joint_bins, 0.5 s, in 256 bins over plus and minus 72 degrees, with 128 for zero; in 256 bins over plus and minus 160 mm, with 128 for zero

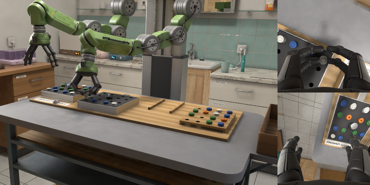R joints 18 21 66 26 119 149 -5, 581 -365 171, 0 0 -100, -26 97 0, 126, tips 18 -74 147, 18 74 147, -18 74 147, -18 -74 147. L joints -30 29 35 38 128 107 -72, 650 -45 69, 35 15 -92, 39 -92 0, 5, tips 18 13 128, 18 -8 127, -18 -17 130, -18 16 130. Torso joints 699. Base. Camera 1613 719 390, -86 -45 -24, -47 88 3

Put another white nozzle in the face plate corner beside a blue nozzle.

128 128 128 128 128 128 128 255 128 128 128 128 128 128 128 128 128 128 128 128 128 128 127 128 129 126 129 10 128 128 128 128 128 128 128 128 128 128 128 128 128 128 128 128
